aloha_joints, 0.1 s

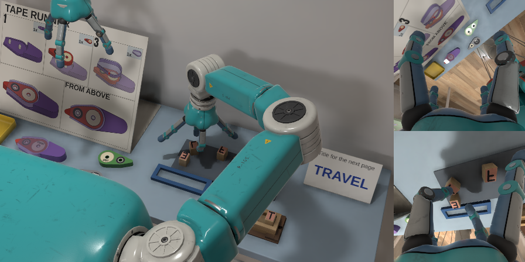R joints 91 43 -90 84 -78 73 29, 511 -143 865, -4 7 -100, -88 -47 0, 33, tips 0 -23 123, 92 0 112, 0 23 123, -92 0 112. L joints 121 46 -84 83 -57 97 -27, 451 106 1140, 0 0 -100, 0 -100 0, 126, tips 0 73 123, 73 0 123, 0 -73 123, -73 0 123. Torso joints 388. Camera -290 -435 1809, 64 24 -73, 35 -94 0
[2.119, 0.804, -1.466, 1.452, -1.003, 1.687, -0.466, 1.00, 0.000, 0.073, 0.123, 0.073, 0.000, 0.123, 0.000, -0.073, 0.123, -0.073, 0.000, 0.123, 1.590, 0.751, -1.562, 1.469, -1.359, 1.272, 0.505, 0.26, 0.000, -0.023, 0.123, 0.092, 0.000, 0.112, 0.000, 0.023, 0.123, -0.092, 0.000, 0.112, 0.388]

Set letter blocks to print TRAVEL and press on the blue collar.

[2.119, 0.804, -1.466, 1.452, -1.002, 1.687, -0.466, 1.00, 0.000, 0.073, 0.123, 0.073, 0.000, 0.123, 0.000, -0.073, 0.123, -0.073, 0.000, 0.123, 1.583, 0.693, -1.561, 1.401, -1.366, 1.270, 0.459, 0.26, 0.000, -0.023, 0.123, 0.095, 0.000, 0.109, 0.000, 0.023, 0.123, -0.096, 0.000, 0.108, 0.388]
